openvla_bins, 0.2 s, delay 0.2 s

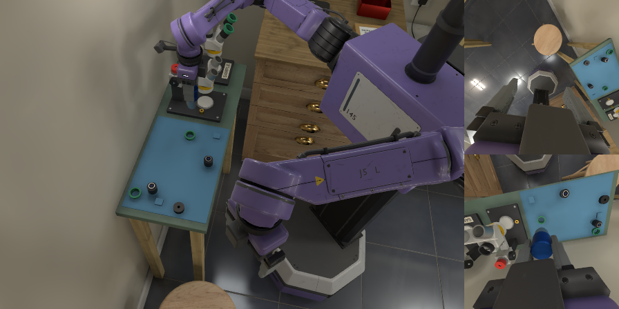R -121 -186 1050, -6 56 83, -18 81 -56, 38. L 31 159 627, -6 55 83, -53 -72 44, 94. Camera 1012, 6 -55 -83

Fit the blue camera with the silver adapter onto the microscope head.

131 96 139 128 128 128 0 128 128 128 128 128 128 255
